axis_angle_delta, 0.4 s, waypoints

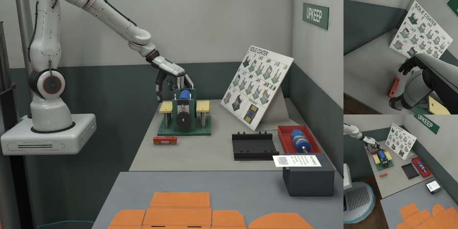R 519 254 69, -1 -3 -100, 100 0 -1, 96, tips 21 8 177, 34 125 178, 9 125 178, -14 57 94, -31 55 84. Base. Camera 669 -1569 532, -9 96 -28, 100 8 -5

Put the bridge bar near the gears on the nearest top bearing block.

position: 0.1 0.1 -4.2; rotation: 0.27 -0.04 0.96 5.2; gripper: 9.6; thumb: 0.0 0.0 0.0; index: 0.0 0.0 0.0; middle: 0.0 0.0 0.0; little: 0.0 0.0 0.0
base: 0.0 0.0 0.0
